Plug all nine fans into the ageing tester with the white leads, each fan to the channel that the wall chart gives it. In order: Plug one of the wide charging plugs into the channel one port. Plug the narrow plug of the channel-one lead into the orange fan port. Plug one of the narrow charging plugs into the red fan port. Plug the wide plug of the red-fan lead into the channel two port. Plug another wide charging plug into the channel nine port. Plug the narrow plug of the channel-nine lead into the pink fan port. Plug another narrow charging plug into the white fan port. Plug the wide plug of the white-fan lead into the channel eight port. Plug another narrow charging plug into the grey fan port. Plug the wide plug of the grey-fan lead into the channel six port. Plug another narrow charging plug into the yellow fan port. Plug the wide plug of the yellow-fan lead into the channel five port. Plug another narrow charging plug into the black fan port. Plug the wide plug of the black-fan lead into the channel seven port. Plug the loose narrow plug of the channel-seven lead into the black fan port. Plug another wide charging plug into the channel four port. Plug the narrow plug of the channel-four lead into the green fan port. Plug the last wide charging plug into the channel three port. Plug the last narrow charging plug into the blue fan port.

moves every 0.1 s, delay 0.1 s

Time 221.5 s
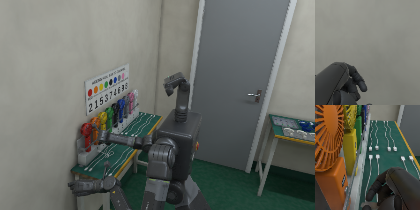C522 R415733613453582531554499584002t517534607i518557609m506545563r490543556l478542551e501706578 L413715483447567553584534542012t517472607i517434608m507456574r490460566l478460559e503707404

Rt501505498m500500502r500499501
Rl501499501
Rr500500501
hold
R504498499m500500501r500500501l500500501
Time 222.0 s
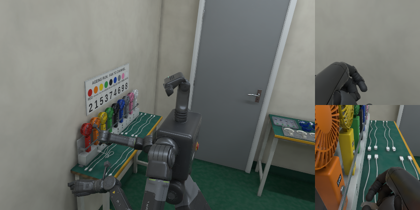C522 R416733613453582531554499584002t517534607i518557609m506545565r490542558l478541552e503707578 L412716483447567553584534542012t517472607i517434608m507456574r490460566l478460559e504707404

R510496497t501504498i501496498
R519494494m500499502r500499501l500500501
R528491490r500499501l501500501
R530491488500498500500
R523495487500493499500
